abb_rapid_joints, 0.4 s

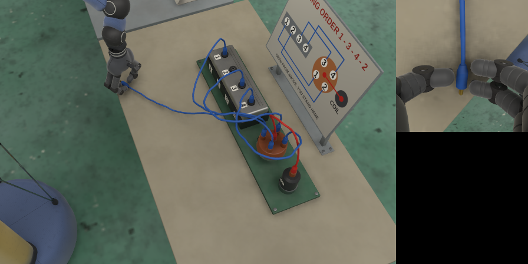R joints 70 0 121 110 67 -29 18, 376 -606 11, -1 1 -100, -80 60 1, 19, tips 0 -21 158, 15 20 160, -15 20 160. Torso joints 931. Base. Camera -581 -920 1251, 52 2 -85, 3 -100 -1
MoveAbsJ [69.5,-0.2,120.7,109.6,67.5,-29.1,18.0], vmax, fine, tool0;
g_MoveTo 18.6;
Set_thumb [0.0,-20.9,157.6];
Set_index [15.2,19.9,159.6];
Set_middle [-15.2,20.5,159.7];
Set_torso [930.8];
Set_base [0.0,0.0,0.0];

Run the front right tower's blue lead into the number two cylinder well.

MoveAbsJ [68.8,-0.2,121.3,108.5,66.6,-29.5,19.2], vmax, fine, tool0;
g_MoveTo 21.5;
Set_thumb [0.0,-22.6,158.5];
Set_index [15.2,21.4,160.4];
Set_middle [-15.2,21.3,160.4];
Set_base [-0.1,0.0,0.0];
